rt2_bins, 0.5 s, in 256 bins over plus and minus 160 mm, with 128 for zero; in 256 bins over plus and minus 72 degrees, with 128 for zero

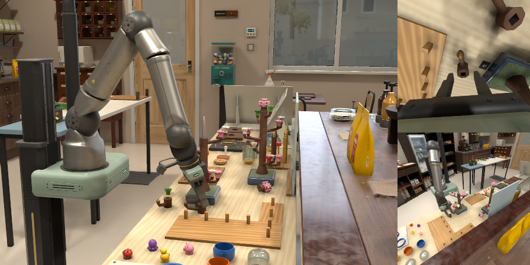R 477 -92 41, 30 15 -94, -44 90 1, 44. Camera 740 -1422 526, -20 96 -19, 98 20 0

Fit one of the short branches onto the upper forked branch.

0 128 128 111 128 128 128 153
